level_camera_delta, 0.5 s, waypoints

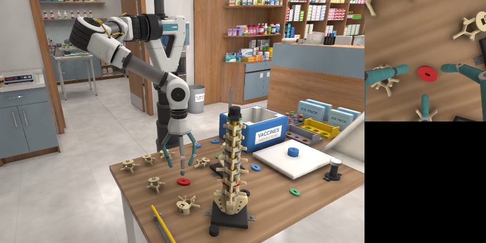R -18 500 811, 1 100 -1, 92 -1 -39, 69, tips 0 -41 199, 35 20 199, -35 20 199. Base. Camera 566, -1 36 93, 100 3 0

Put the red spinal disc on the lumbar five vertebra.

R493522495501497501501t500500500i500500500m500500500 B500500500
